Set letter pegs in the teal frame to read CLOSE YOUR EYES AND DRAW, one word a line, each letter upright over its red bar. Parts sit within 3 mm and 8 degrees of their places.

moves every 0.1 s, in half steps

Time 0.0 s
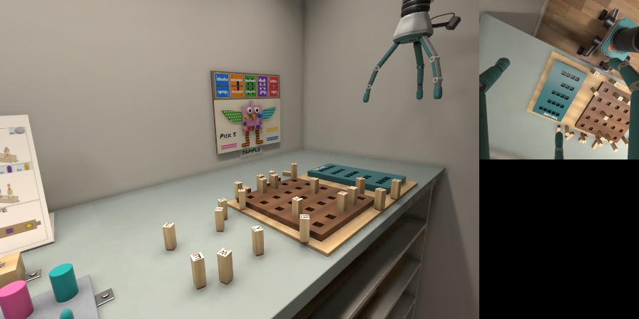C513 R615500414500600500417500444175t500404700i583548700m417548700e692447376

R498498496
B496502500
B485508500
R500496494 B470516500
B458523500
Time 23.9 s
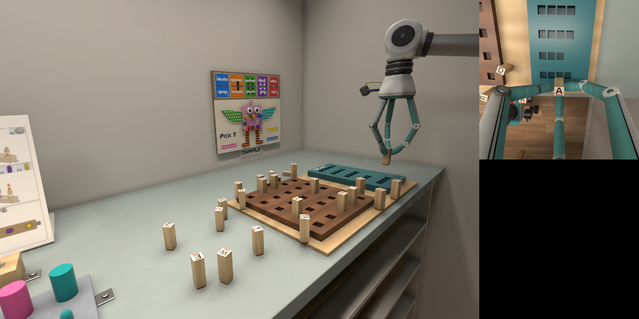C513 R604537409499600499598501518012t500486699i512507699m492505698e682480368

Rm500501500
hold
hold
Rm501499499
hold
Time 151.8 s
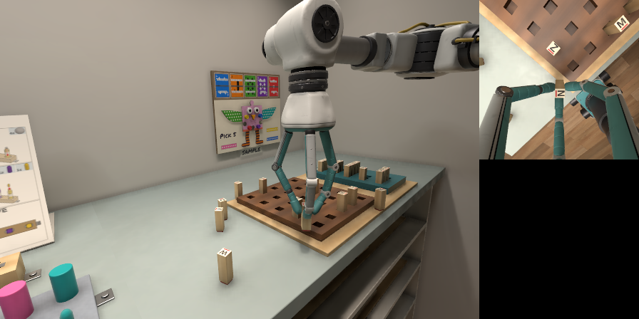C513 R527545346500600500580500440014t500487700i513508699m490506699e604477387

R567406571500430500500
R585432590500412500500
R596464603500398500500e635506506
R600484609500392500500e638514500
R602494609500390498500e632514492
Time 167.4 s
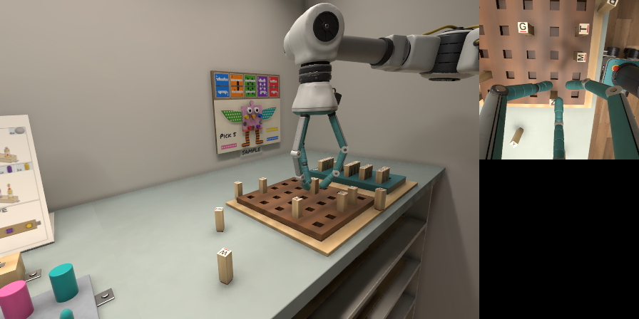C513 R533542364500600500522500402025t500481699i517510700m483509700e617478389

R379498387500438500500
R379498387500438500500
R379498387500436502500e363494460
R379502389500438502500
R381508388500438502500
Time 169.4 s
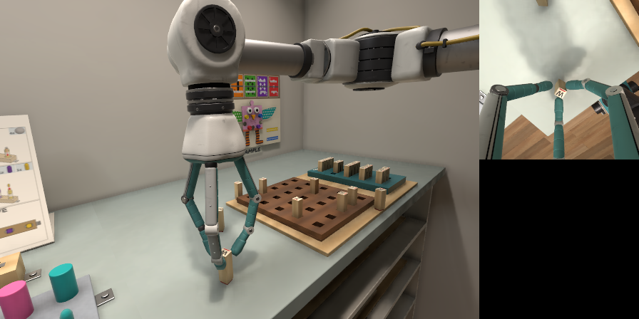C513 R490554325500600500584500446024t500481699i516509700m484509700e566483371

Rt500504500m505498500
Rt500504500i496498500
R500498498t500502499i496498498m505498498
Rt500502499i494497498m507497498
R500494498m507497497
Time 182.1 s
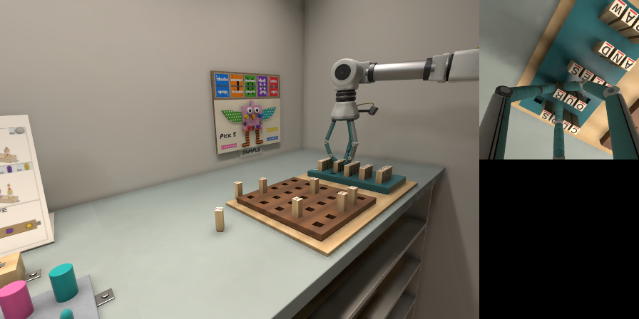C513 R585552440501600500424501436015t500488699i513507699m487507699e654483384

hold
R500500498t500501500i498500500m502500500
Rt500501500i500500501m500500501
Rt500499500i501500500m499500500
Rt500498500i501501500m499501500
Rt500496500i502501499m498501499
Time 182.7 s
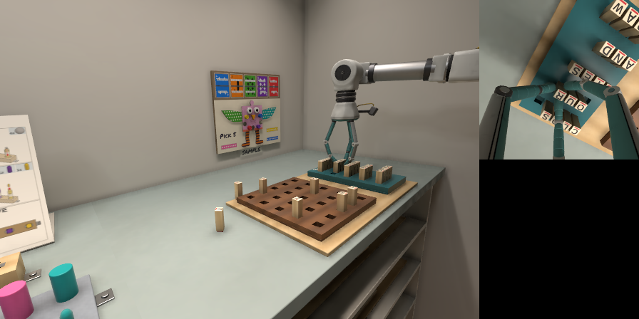C513 R585552440501600500424501436018t500486699i515508699m486507699e654484384

Ri502502500m498502500
Rt500496500
hold
R500486496m499501500
R500466496t500499500
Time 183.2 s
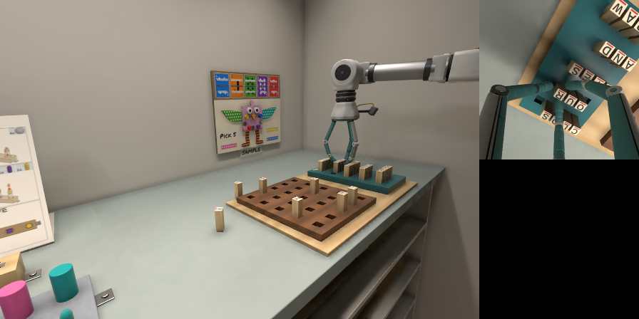C513 R585551440501600500424501436024t500482699i516509699m484509699e654484384

R493448492500498500500e492478503
R485438485
R461448467500492500500
R432466443500486500500
R402484421500478500500
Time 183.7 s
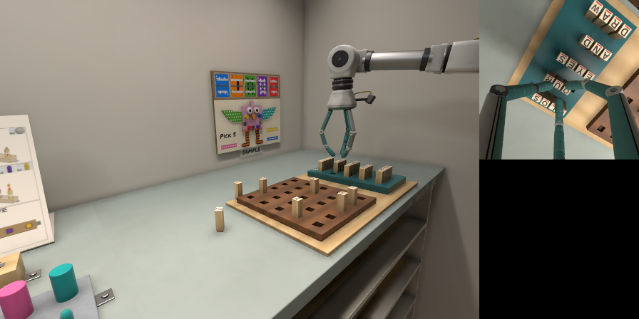C513 R579542435501600500427501432025t500481699i516509699m484510699e652480384

R383492406500474500500
R374496397500472500500
R372498395500472500500
R372498393498470500500e419496514
R370498393498470500500
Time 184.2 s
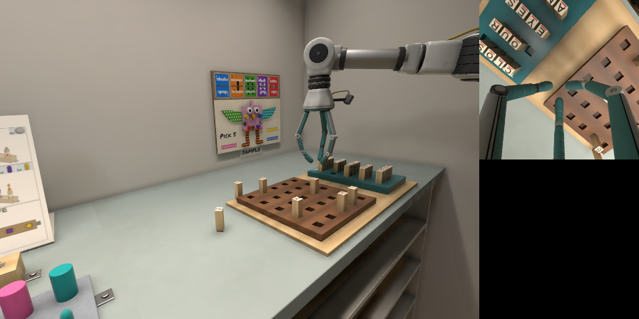C513 R553542415501600501442501419025t500481699i516509699m484510699e639479388

R370496393498470502500
R370498393500472502500
R372498395500472502500
R372498395500472500500
R372498395500472500500
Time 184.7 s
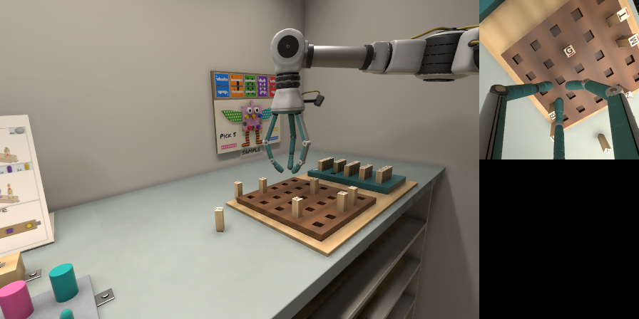C513 R527542395501600501459501409025t500481699i516509699m484510699e617478389

R370498395500472500500
R372498393500470502500
R372498395498470502500
R372504395498470502500
R372510397500472502500
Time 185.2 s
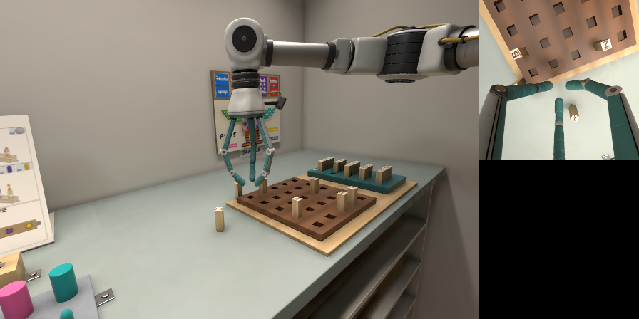C513 R503542376501600500477500403025t500481699i516509699m484510699e591478383

R385514406500476502500
R408514425500480502500
R440510448500486502500
R470504472
hold
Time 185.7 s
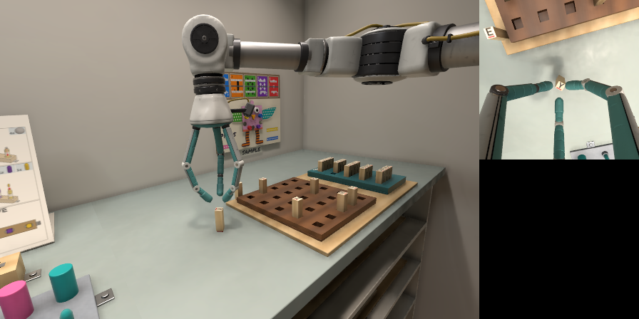C513 R486545362500600500490500401025t500481699i516509699m484510699e574479375

hold
hold
hold
hold
R500530498
R500556498
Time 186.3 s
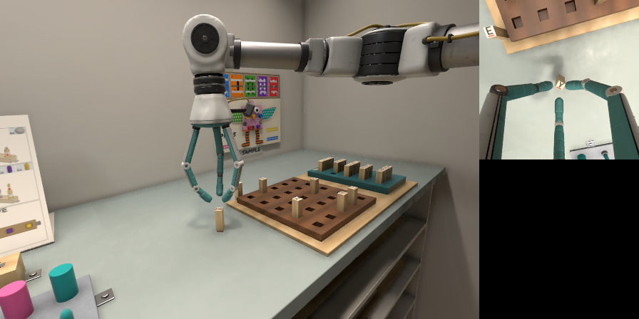C513 R485546362500600500490500400025t500481699i516509699m484510699e574480376

R500566498
R500550498t500501500i498499500m502499500
R500526496t500503500i496498500m504498500
R500510496
Rt500503500i496498500m504498500
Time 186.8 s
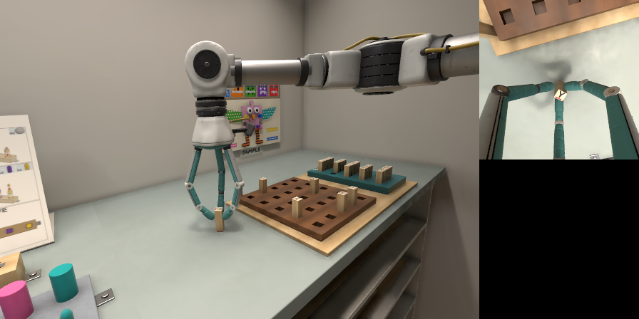C513 R485555362500600500490500400019t500484699i514508700m486508699e574485376

Rt500503501i501500500m499500500
Rt500500501i498499499m502499499
R500494496t500502499i494497498m505497498
R500476496
R502452498t500503499i493497499m507497499
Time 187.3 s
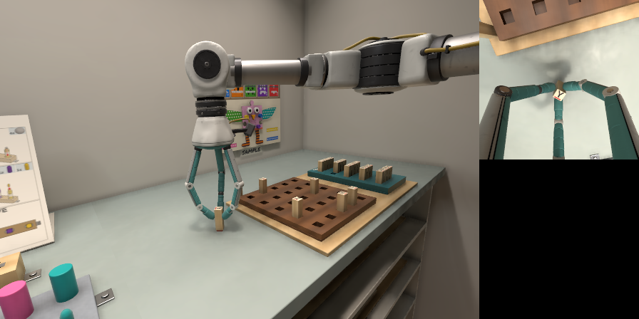C513 R485555362500600500490500400016t500486699i513506699m487506699e574484376

R508416503500494500500
R521394514500482500500
R551396538500460498500i494498498m506498498
R581418562500436498500
R606450582500418498500
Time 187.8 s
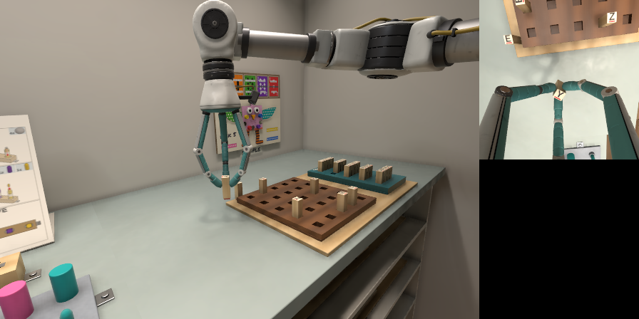C513 R492537367500600500508500400014t500487699i512506700m487506700e580476379

R621474591500408500500
R625490595500404500500
R627496595500402500500
R628498597500402498500
R625498595500400498500e624506521
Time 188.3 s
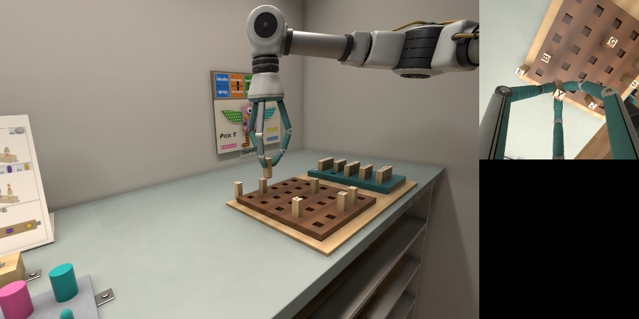C513 R517534387500600500567500426014t500487699i512505700m487506699e605476387

R625498595500400498500e619502513
R625498595502400500500
R626496597502402500500
R627498595500402498500
R626498597500400498500
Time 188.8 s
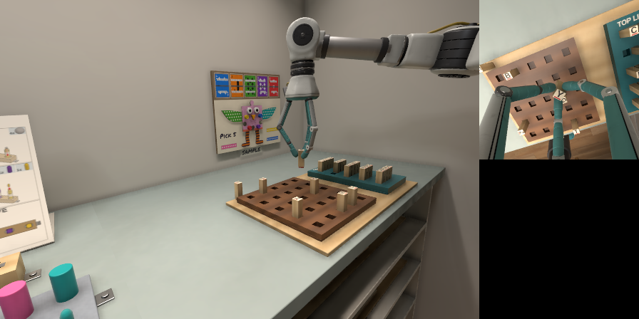C513 R543534407500600500599500485014t500487699i512505700m487506699e629477389

R626500597500400498500
R625506595500400500500
R621510591502406500500
R602514575502420500500
R576512556502440498500
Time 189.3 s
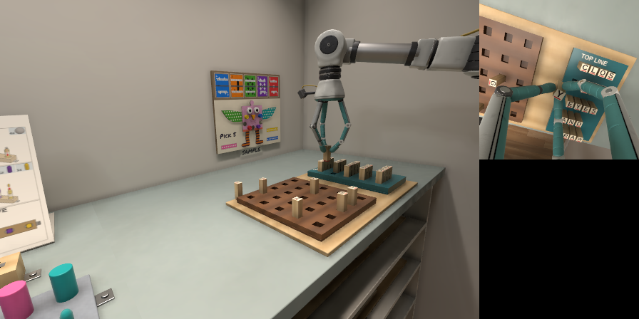C513 R565536424500600500590500545014t500487699i512505700m487506699e646479386

R544508531500464498500
R519502513500482498500
Ri493499498
R500496498502498500500
hold
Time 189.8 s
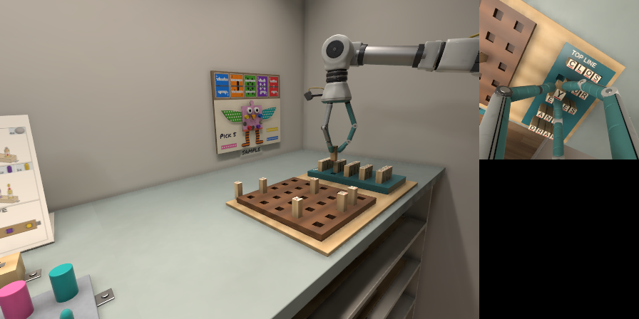C513 R573537430500600500578500563014t500487699i512506700m487506699e648479385

Rm507499498
R500504498500500500500i494498498
R498518500498500496500
R500532502
R498542500
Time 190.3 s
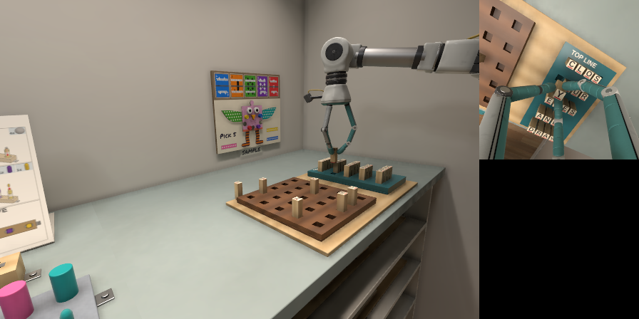C513 R573540431502600499578499563014t500487699i512505700m487506699e648480386

R500540498
R500534496i493499498
R500528496
R498522498
R498520498
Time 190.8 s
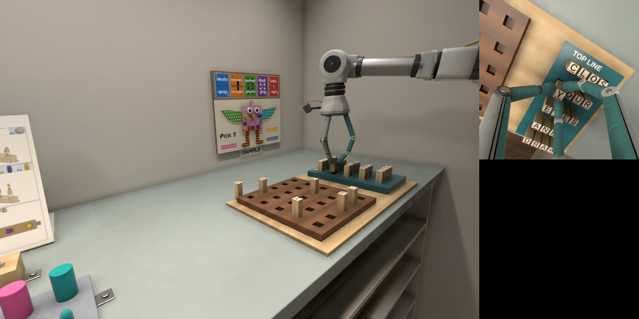C513 R573547431502600499578499563014t500487699i512506700m487506699e648483386

R500522498
R500522496
hold
hold
hold
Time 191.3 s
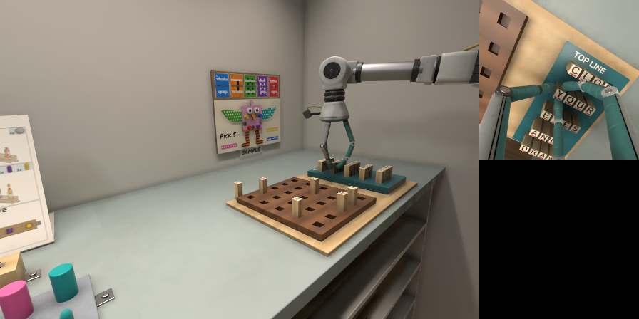C513 R573551431502600499578499563014t500487699i512506700m487506699e648485386

hold
R500498498t500501500i497499499m503499499
Rt500499500i500500501m500500501
Ri501501500m499501500
Rt500498500i501501500m499501500
Rt500497500i502501499m498501499
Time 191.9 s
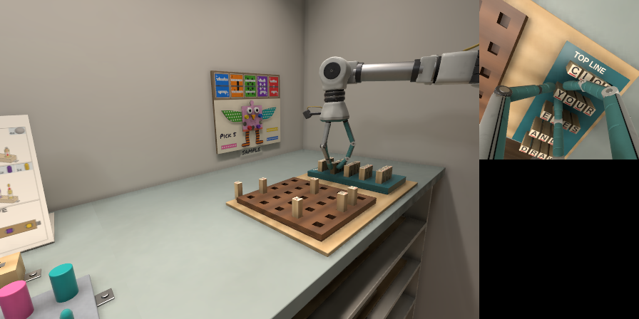C513 R573551431502600499578499563017t500486699i514506700m486507700e648485386

R500498496t500497500i502501500m498502500
Rt500497500i504502500m497502500
Rt500498500i503502500m499502500
R500492498t500498501i502502500
R500474498e498486500
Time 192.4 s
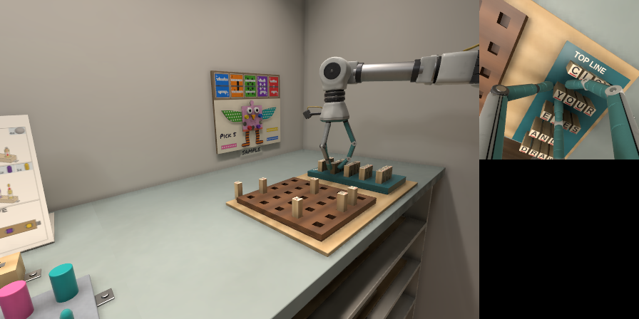C513 R573551431502600499578499563025t500482699i517509700m483509700e648485385

R496454496i499501500
R487442491500502500500
R471446482500506500500
R437462469500512500500
R402480453500520500500
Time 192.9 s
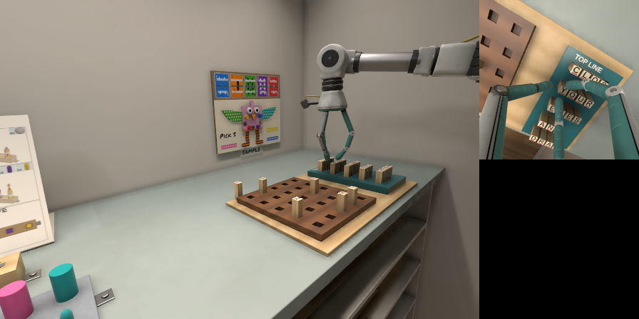C513 R571543430502600499579499561025t500481700i517510700m483509700e645481386

R373492439500526500500
R359496434500530500500
R354498431502530502500
R354498429502530502500
R354498429502530502500
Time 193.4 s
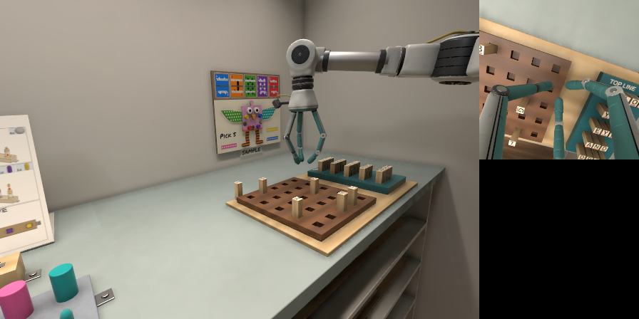C513 R545542418501600499589499546025t500481700i517510700m483509700e625480389

R354498431500532502500
R354498431500532502500
R354500431502532502500e372494477
R354506431502530502500e369496470
R361512434502528502500
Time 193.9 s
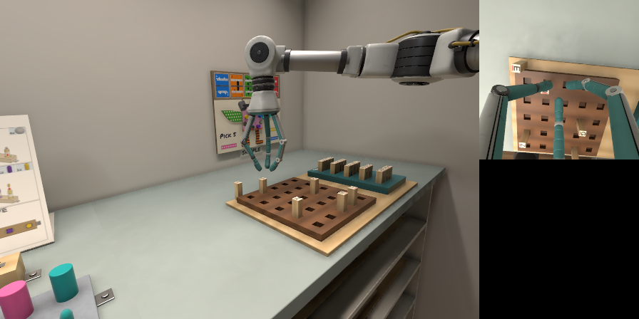C513 R513542404501600499597499523025t500481700i517510700m483509700e599479386

R386514444502524502500
R417514458502518502500
R454506475
hold
R496498494
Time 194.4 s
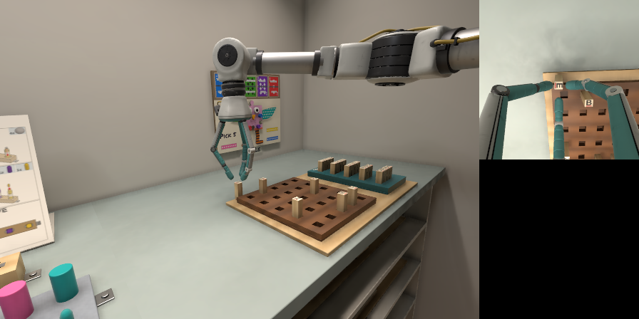C513 R496545396500600500599500512025t500481700i517510700m483509700e584480381

R500498496500500500500
hold
hold
R500502496
R500520496
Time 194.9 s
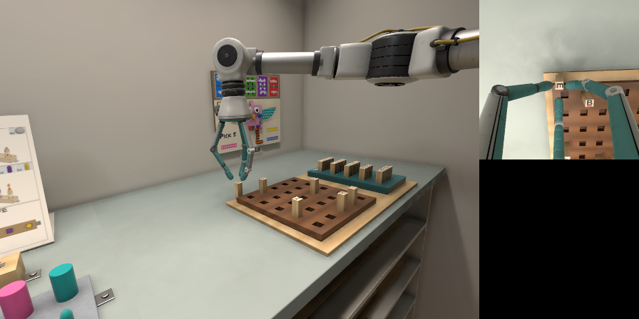C513 R496545396500600500599500511025t500481700i517510700m483509700e584480381

R500540496
R500546498
R500538498t500504500i497498500m503499500
R500522498t500506500i495497500m505498500
hold
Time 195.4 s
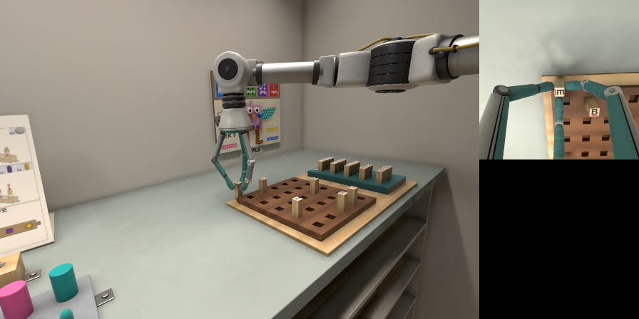C513 R496553396500600500599500512019t500484700i514508700m486508700e584484381

R500500498t500505498i494496498m506497498
hold
Rt500504499i494496498m503498499
R500494496t500505499i494495498m502498500
R502476498i494494498m503498500
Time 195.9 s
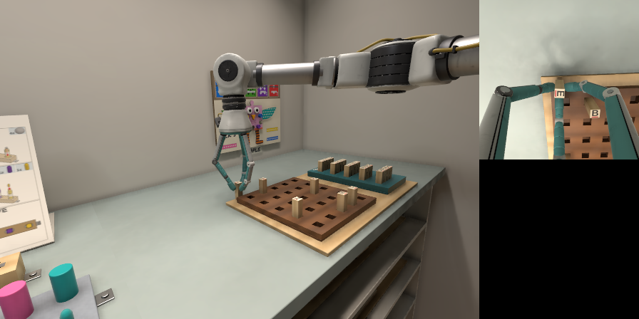C513 R496553396500600500599500512014t500486699i512509700m490506698e584484381

R506452500500498500500i495494498
R527418514500486500500t500504499i496494498m502500499
R553398532500472500500t500503499i497495498m501500499
R586406554500454500500i497495499m500501500
R611432570500440500500t500502499i497496499m499501500
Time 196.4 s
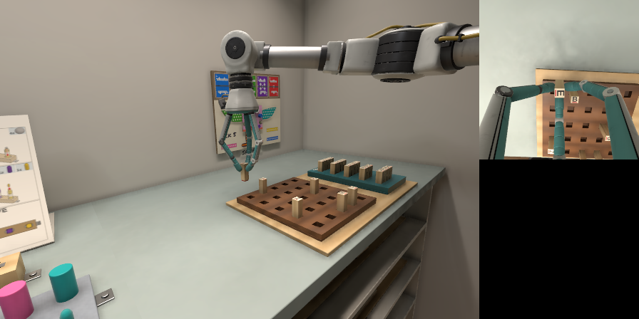C513 R501541399500600500598500520014t500486700i513508700m491506698e590477383

R626464579500432500500t500504499i495495498m501499500
R633482584500430500500m502498499
R633492584500428498500t500505499i494494498m503498499
R633496584500428498500i495494498
R632496582500428498500m501499500
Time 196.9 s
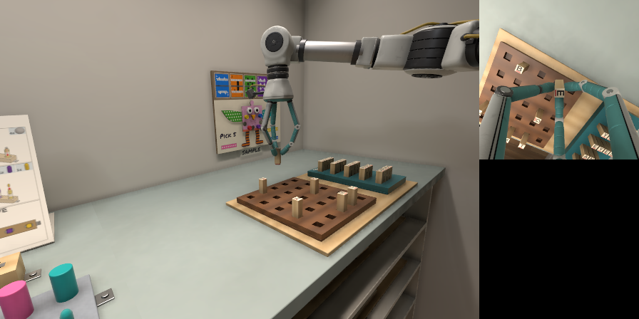C513 R526534416500600500578500562013t500486700i512508700m491506698e612476388

R633498584500428498500t500504499i496495498
R633496584500428498500t500503499i497496498m499500500
R633498584500428500500
R633498584500428500500t500502499i498497499m499501500
R632500582500428500500t500503499i497496499m501500500
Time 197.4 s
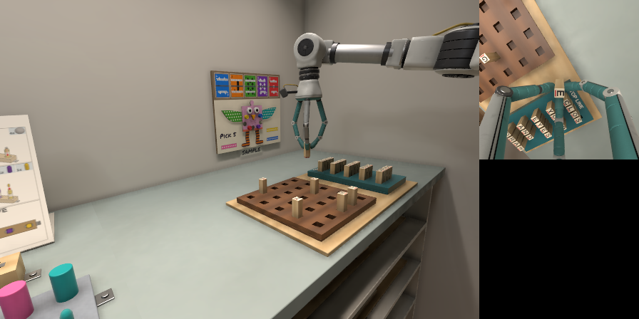C513 R553534434500600500539500592014t500486700i513508700m490506699e631477388

R632506582500428498500t500505499i495495498m503498499
R626510579502430498500i494494498
R607514566502442498500
R580512548502456500500t500504499i495495498m501499500
R546506527500474500500t500503499i496495498m501500500
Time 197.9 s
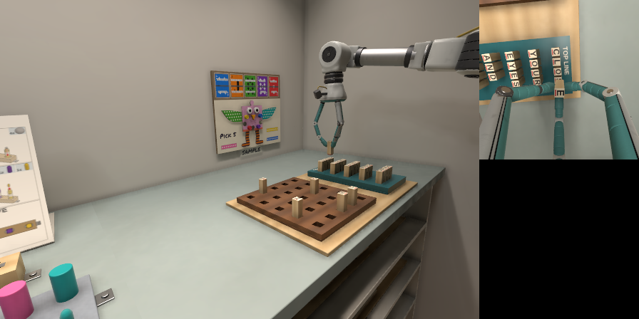C513 R580537451500600500490500600013t500486700i512508700m491505698e641478387

Ri497496499m500501500
Rt500502499
Ri498497499m499501500
Rm499500500
R500496496502500500500t500503499i497496498m500499500
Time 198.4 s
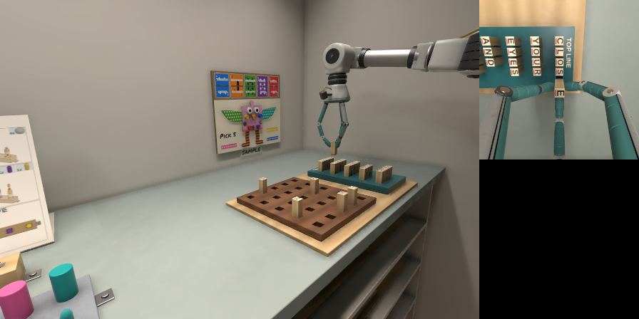C513 R583537452500600500485500599015t500486700i513508700m490506699e642478387

Rt500505499i494495498m503498499
hold
Ri494494498m503498499
R498506498i495494498m502499500
R500522498502498498500t500503499i496495498m501500500
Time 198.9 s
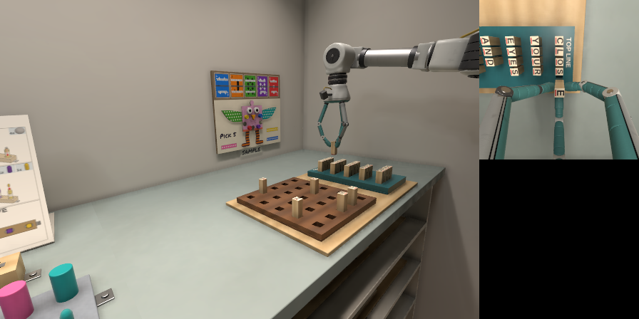C513 R583537452500600500485500599013t500486700i512508700m491505698e643478387

R500536496504498498500i497496498m499500500
R500544496t500502499i497496499
R500542496i498496499m499500500
R500536496i498497499
R500530496t500504499i495495498m502499499
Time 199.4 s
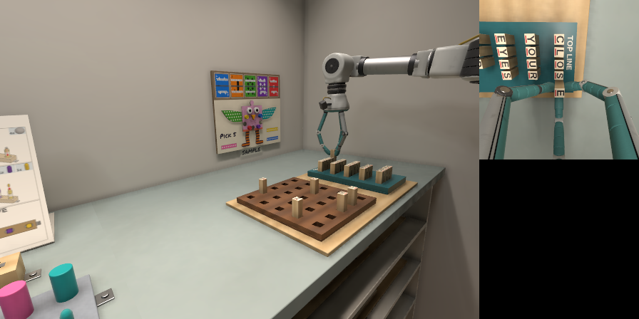C513 R582545453501600502484498599014t500486700i513508700m490506699e644481387

R502524498t500505499i494495498m503498499
R502520498i494494498
R500522498
R500522496t500504499i495495498m501500500
Rt500503499i496495498m499501500
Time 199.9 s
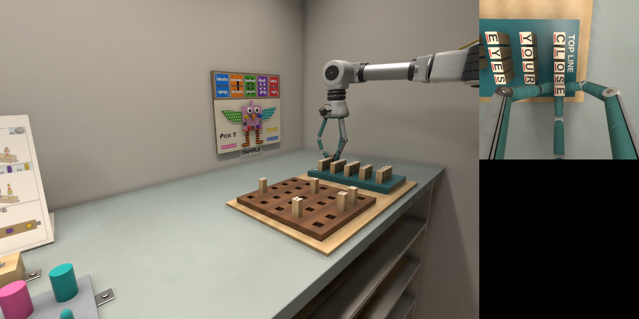C513 R583551453501600502484498599012t500486700i512508700m492504698e644484387

Ri497496499m498501501
Ri498496499m498501501
Rt500502499i498497499
Rm499501500
Rt500502500i499498500
Rt500501500i499499500
Rt500499500i501500500
Ri501500500m499500500
Rt500498500i502501500m498501500
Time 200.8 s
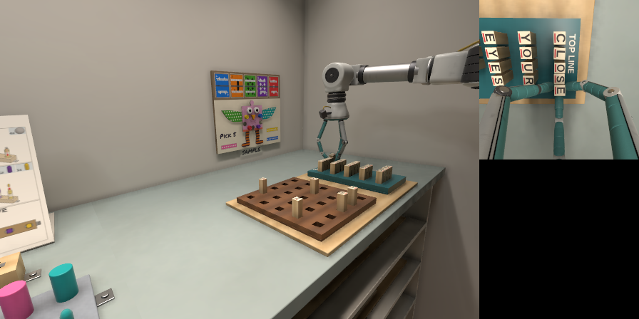C513 R583552453501600502484498599017t500484700i514509700m489506699e644484386

Rt500497500i502501500
Rt500497500i503501500m497501500
Ri501500500m497502501
hold
Rm498502501
hold
R500492498
R500486498
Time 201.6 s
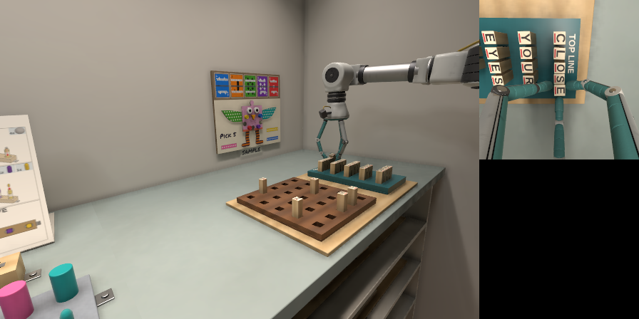C513 R583552453501600502484498599024t500481700i516510700m485509700e644484386

R500478496
R500474496
hold
hold
R500494496
hold
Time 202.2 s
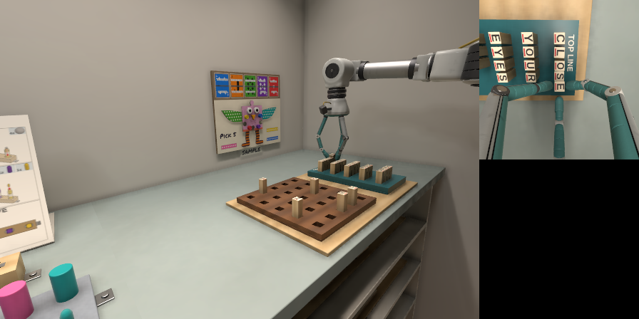C513 R583548453501600502484498599024t500481700i516510700m485509700e644483386

hold
hold
R500496498t500503500i497497500m503498500
R500494498i496497499m503498499
Rt500505499i494496498m506496498
Rt500501500i498499500m501499500
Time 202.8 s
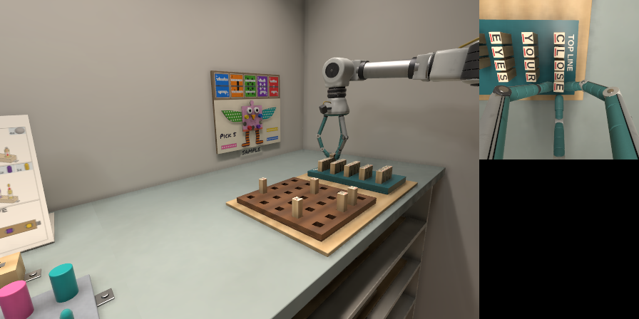C513 R583548453501600502484498599015t500484699i512508699m489506699e644482387

Rt500504498i495496498m505497498
R500494496m503498499
R500484496t500505499m504498499
R500470496
R500456496
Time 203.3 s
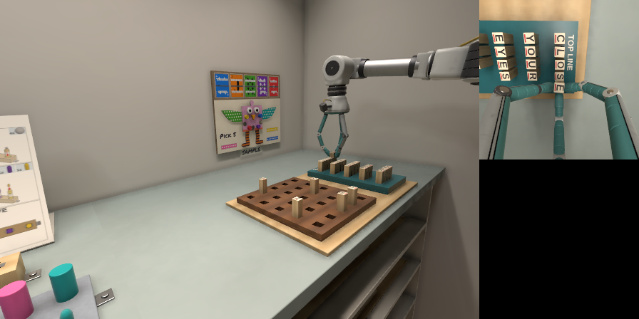C513 R583546453501600502484498599011t500485699i511508699m493504698e644482386

R498446496i496495499
R498448496
R500454496
R500470496
R500484496t500503499i497494498m499500500
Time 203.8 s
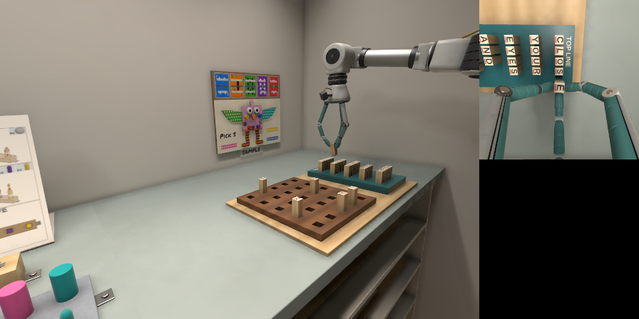C513 R583537453501600502484498599011t500486699i511508700m493504698e643478387

hold
Rt500502499i498495498m499501500
Rt500503499i497495498
Rt500504499m501500500
R502496498496498504500
